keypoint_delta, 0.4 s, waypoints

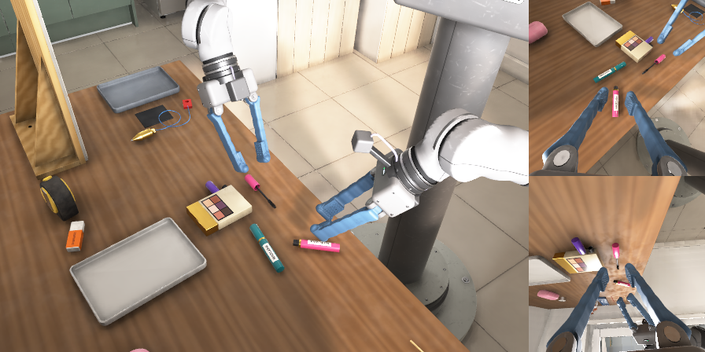R -24 614 694, 30 84 -45, 80 4 60, 34. L 100 610 540, -66 74 12, 26 8 96, 34. Camera 682, 0 69 73, 100 0 0

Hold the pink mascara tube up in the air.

R499528501498497496503493490 L502536498484487500495496498
